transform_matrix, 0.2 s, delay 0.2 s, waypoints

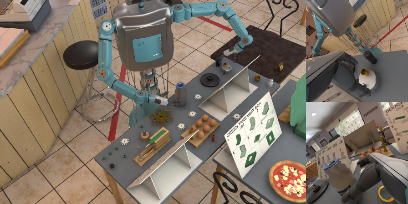R 462 73 112, -40 85 -34, 90 43 0, 96, tips 15 -11 123, 21 104 125, 4 105 125. L 219 561 84, 0 0 -100, 25 97 0, 85, tips 15 3 124, 21 -97 126, 4 -97 126. Base. Camera 1722 -274 1486, -67 11 -73, 24 97 -7
right matrix: -0.151 0.904 -0.399 0.462 0.309 0.427 0.850 0.073 0.939 0.005 -0.344 0.112; gripper: 0.096; thumb: 0.015 -0.011 0.123; index: 0.021 0.104 0.125; middle: 0.004 0.105 0.125
left matrix: -0.967 0.253 0.001 0.219 0.253 0.967 0.000 0.561 -0.001 0.000 -1.000 0.084; gripper: 0.085; thumb: 0.015 0.003 0.124; index: 0.021 -0.097 0.126; middle: 0.004 -0.097 0.126
base: 0.000 0.000 0.000

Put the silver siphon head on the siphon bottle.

right matrix: -0.155 0.902 -0.403 0.448 0.311 0.432 0.846 0.104 0.938 0.006 -0.348 0.098; gripper: 0.084; thumb: 0.015 0.002 0.126; index: 0.021 0.095 0.126; middle: 0.004 0.100 0.125
left matrix: -0.967 0.253 0.000 0.221 0.253 0.967 0.000 0.562 0.000 0.000 -1.000 0.053; gripper: 0.086; index: 0.021 -0.098 0.125
